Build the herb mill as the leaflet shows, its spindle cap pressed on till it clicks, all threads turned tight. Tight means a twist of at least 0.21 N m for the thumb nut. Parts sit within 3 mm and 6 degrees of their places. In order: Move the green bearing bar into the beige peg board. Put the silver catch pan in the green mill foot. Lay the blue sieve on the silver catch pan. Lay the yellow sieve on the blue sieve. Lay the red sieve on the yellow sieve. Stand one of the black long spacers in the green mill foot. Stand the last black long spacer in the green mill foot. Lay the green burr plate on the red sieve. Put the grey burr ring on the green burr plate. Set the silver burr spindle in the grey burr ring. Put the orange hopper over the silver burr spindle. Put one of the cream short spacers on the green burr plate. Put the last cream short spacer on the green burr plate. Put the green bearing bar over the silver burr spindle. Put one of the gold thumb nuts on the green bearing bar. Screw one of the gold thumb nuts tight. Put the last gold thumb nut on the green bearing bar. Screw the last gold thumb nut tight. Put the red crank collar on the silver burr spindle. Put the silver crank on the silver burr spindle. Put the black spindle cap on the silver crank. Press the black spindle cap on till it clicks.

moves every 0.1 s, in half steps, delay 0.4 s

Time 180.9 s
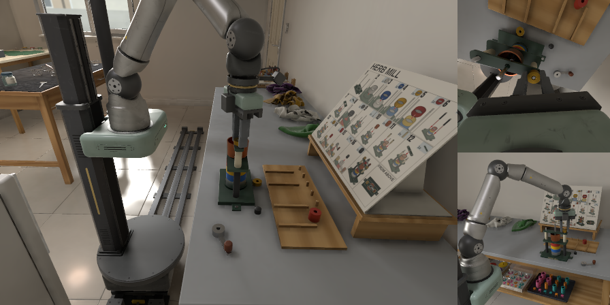C528 R511566387500600500517500401025e464472456

R499502499499608501500e537526530
R500500500500568500500
R500500500500524500500
hold
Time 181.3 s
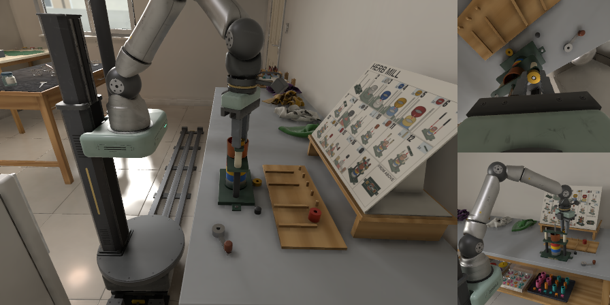C528 R511566387500600500434500425025e470475461

hold
R500500500500498500513
hold
hold
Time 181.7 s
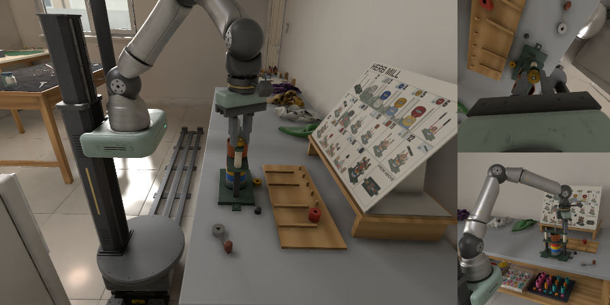C528 R511566387500600500414500449025e473478464

hold
R500500500500492500500
R500500500500452500500
R500500500500406500500
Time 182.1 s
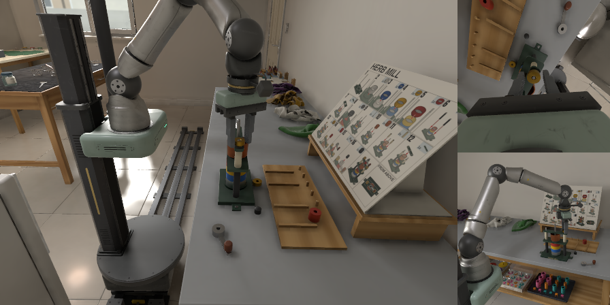C528 R511566387500600500415500448038e473478464

R499500499500386500500
R500500500500384500500
R500500500500384500500
R500500500500382500500
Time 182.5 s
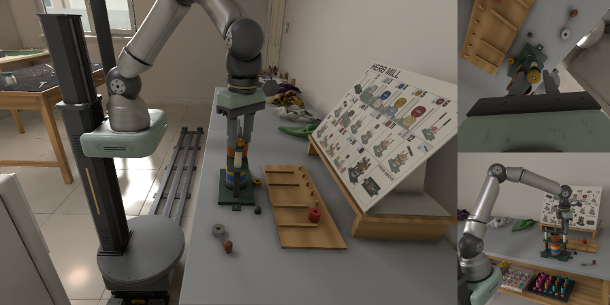C528 R511566387500600500439500421038e470476462

R500500500500384500500
R500500500500384500500
R500500500500384500500
R500500500500384500500
